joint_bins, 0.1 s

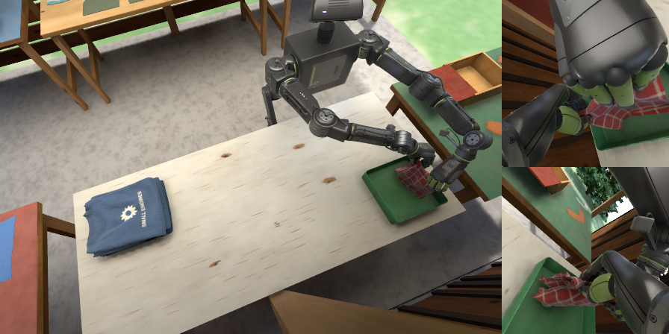R joints 90 -7 -95 51 105 -35 -36, 583 217 153, 31 17 -94, 11 97 22, 0, tips 13 36 124, 23 48 125, 3 49 125, -13 47 122, -28 49 109. L joints 85 21 -66 32 95 -74 -80, 692 222 151, 27 15 -95, -18 98 10, 0, tips 17 -43 122, 21 -57 124, 4 -59 124, -13 -56 122, -27 -58 109. Torso joints 377. Base. Camera 798 -585 1138, -42 12 -90, 35 94 -4

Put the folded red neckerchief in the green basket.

127 131 127 132 127 127 129 0 128 128 128 128 128 128 128 128 128 128 128 128 128 128 128 126 127 128 130 127 131 131 0 128 128 128 128 128 128 128 128 128 128 128 128 128 128 128 128 128 128 128
